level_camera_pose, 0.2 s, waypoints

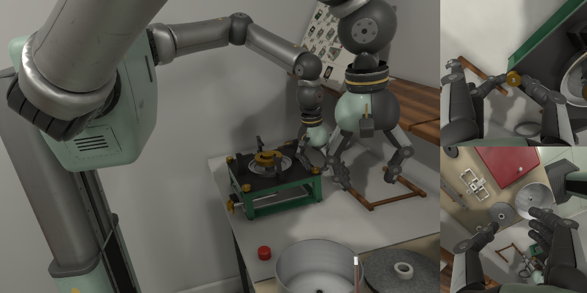R 193 305 516, -1 100 0, -96 -1 28, 51, tips 0 -35 145, 23 33 146, 0 34 147, -23 33 147. L 208 527 974, 1 100 0, -80 0 61, 20, tips 0 20 144, 23 -89 140, 0 -18 145, -23 -78 145. Base. Camera 1448, -7 38 92, 99 17 0
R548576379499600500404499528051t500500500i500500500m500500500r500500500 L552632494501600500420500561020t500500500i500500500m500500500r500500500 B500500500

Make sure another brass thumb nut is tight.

R548576379499600500404499528052i500500501r500500499 L552631493500600500425500566005t500477490m500533483
